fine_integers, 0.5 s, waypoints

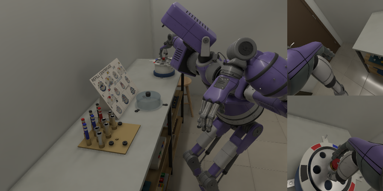R -13 -813 152, 0 -1 -100, 28 -96 1, 40, tips 17 23 124, 24 73 126, 8 82 127, -10 40 66. L 331 400 340, 0 0 -100, -92 -39 0, 96, tips 15 12 123, 21 -106 124, 4 -106 125, -13 -107 122. Base. Camera 696 894 731, -25 -86 -45, -95 31 -7
-1349,-81259,15201,30992,4377,27,3974,1650,2261,12407,2375,7274,12560,837,8195,12702,-1000,4016,6582,33140,40003,34030,26176,-17351,-11,9600,1508,1200,12309,2107,-10567,12423,400,-10621,12529,-1251,-10689,12155,0,0,0

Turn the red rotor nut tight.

279,-84080,15007,31129,4242,41,3442,1509,2158,12424,2360,7177,12546,610,7133,12516,-1002,4036,6584,33024,39987,34042,26176,-17353,0,9600,1508,1200,12309,2107,-10567,12423,400,-10621,12529,-1251,-10689,12155,-40,9,-30
